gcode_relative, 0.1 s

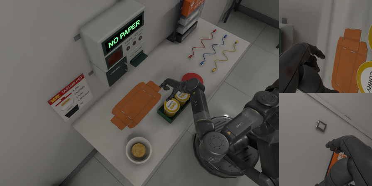R 507 -93 624, 69 72 1, 71 -68 -18, 96, tips 15 -12 123, 21 106 124, 4 106 125, -13 107 122, -28 104 102. L 364 520 178, 6 57 -82, -99 10 0, 55, tips 16 1 124, 15 -95 125, 6 -43 74, -10 -40 66, -21 -39 60. Base. Camera -75 881 1124, 46 -21 -87, -42 -91 0

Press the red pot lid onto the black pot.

T1 G91 G1 X0.3 Y0.0 Z-0.1
T2 G91 G1 X7.9 Y-20.8 Z-2.2 A-0.2 B-0.1 C-3.1 S55.5
